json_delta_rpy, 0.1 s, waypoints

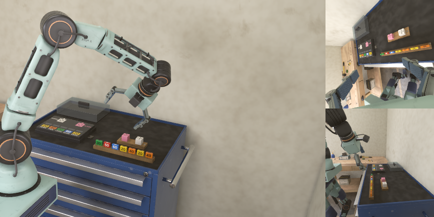R 410 -182 1165, 25 60 -76, 12 -80 -59, 138. Base. Camera -683 -659 1700, 89 25 -39, 31 -95 9

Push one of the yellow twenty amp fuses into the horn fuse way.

{"arm": {"position": {"x": 19.0, "y": 6.2, "z": -40.0}, "rotation": {"roll": -15.6, "pitch": -10.9, "yaw": 34.2}}, "base": {"forward": -0.1, "left": 0.4, "turn_left": 0.0}}
